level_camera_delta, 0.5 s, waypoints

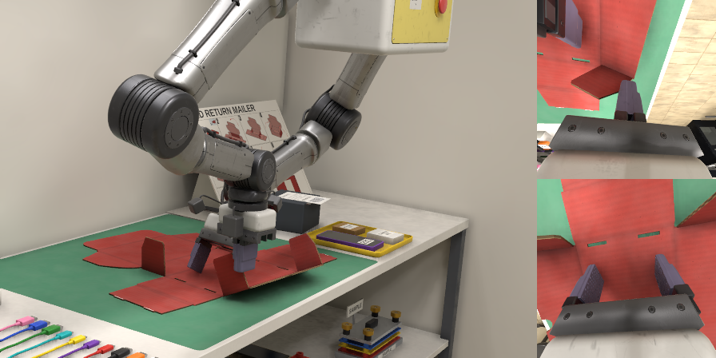R -73 524 1663, -32 86 -39, -77 0 63, 80. L -12 469 1541, 1 100 -1, 77 -1 -64, 0. Camera 546, 1 20 98, 100 -7 0

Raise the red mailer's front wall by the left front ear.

R501512500500500500501 L464492528501499501501
